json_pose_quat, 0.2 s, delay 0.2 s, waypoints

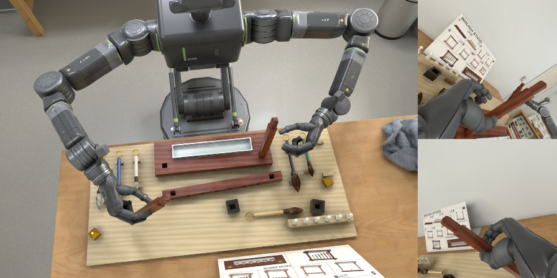R 681 -207 212, 20 82 -53, 98 -19 8, 17, tips 15 30 124, 23 62 125, 7 62 125, -10 42 56, -22 42 51. L 504 221 168, 1 -100 -1, -100 -1 1, 34, tips 16 -22 125, 24 -71 125, 6 -71 125, -10 -40 66, -22 -40 59. Base. Camera 888 -45 1090, -41 3 -91, 11 99 -2
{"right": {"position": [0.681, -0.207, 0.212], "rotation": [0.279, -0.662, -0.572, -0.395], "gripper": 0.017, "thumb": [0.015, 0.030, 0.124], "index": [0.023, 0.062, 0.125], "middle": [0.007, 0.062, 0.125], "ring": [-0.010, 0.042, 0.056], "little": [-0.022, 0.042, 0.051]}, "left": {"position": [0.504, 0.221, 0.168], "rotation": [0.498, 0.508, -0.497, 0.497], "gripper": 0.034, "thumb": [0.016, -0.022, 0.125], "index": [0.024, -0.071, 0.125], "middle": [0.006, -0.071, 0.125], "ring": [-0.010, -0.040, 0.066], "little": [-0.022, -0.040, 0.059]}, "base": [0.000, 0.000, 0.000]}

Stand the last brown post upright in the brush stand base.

{"right": {"position": [0.638, -0.206, 0.235], "rotation": [0.359, -0.599, -0.518, -0.494], "gripper": 0.002, "thumb": [0.017, 0.051, 0.118], "index": [0.022, 0.051, 0.121], "middle": [0.006, 0.051, 0.121], "ring": [-0.011, 0.042, 0.056]}, "left": {"position": [0.505, 0.221, 0.168], "rotation": [0.500, 0.505, -0.495, 0.500], "gripper": 0.035, "thumb": [0.016, -0.021, 0.125], "middle": [0.007, -0.071, 0.125], "ring": [-0.010, -0.040, 0.065], "little": [-0.021, -0.040, 0.058]}}
